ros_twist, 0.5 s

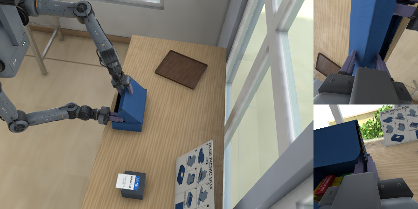R 604 -127 896, 100 -3 -2, -3 -100 -2, 13. L 617 9 964, 27 0 -96, -96 1 -27, 53. Base. Camera 821 -1009 2324, -1 57 -82, 100 8 4

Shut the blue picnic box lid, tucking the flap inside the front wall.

right_twist: {linear: {x: -0.064, y: -0.032, z: 0.005}, angular: {x: 0.00, y: 0.00, z: 0.00}}
right_gripper: {position: 0.013}
left_twist: {linear: {x: 0.000, y: 0.000, z: 0.000}, angular: {x: 0.00, y: 0.00, z: 0.00}}
left_gripper: {position: 0.051}
cmd_vel: {linear: {x: 0.000, y: 0.000}, angular: {z: 0.000}}
